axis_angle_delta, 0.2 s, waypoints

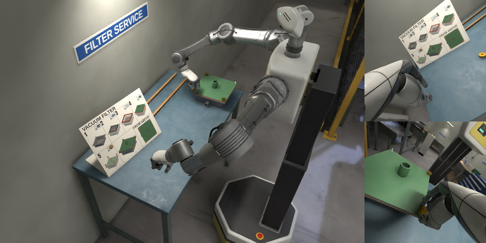R 615 -201 101, 0 -1 -100, -99 16 -1, 17, tips 16 34 134, 27 70 135, 6 64 134, -12 47 60. L 422 504 173, 0 -1 -100, -100 0 0, 9, tips 16 -33 134, 16 -69 135, 7 -47 80, -11 -44 71. Base. Camera -51 1210 1250, 34 -65 -68, -88 -47 0

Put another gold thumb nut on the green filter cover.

right position: 0.1 -0.4 -0.1; rotation: 0.02 0.00 -1.00 30.0; gripper: 0.2; thumb: -0.2 2.5 -1.0; index: -0.3 -1.6 -0.6; middle: 0.0 -0.8 -0.4; ring: 0.0 -0.1 0.0
left position: 0.0 0.0 0.0; gripper: 0.9; thumb: 0.0 0.0 0.0; index: 0.0 -0.1 0.0; middle: 0.0 0.0 0.0; ring: 0.0 -0.1 0.0
base: 0.0 0.0 0.0
